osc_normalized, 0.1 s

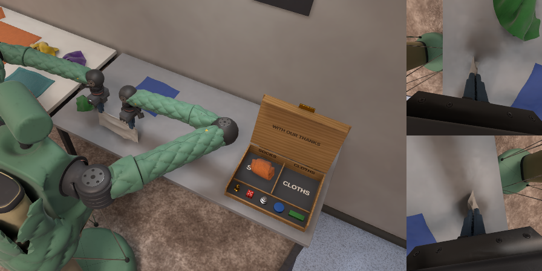R 550 -58 919, -8 1 -100, -99 11 8, 2. L 573 144 920, -8 0 -100, 99 -11 -8, 2. Base. Camera -353 -814 2258, 58 23 -78, 42 -91 4

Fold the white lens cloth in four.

[0.039, -0.005, -0.031, 0.006, 0.045, 0.001, 1.00, 0.040, -0.005, -0.029, 0.008, 0.045, 0.001, 1.00, 0.000, 0.000, 0.000]
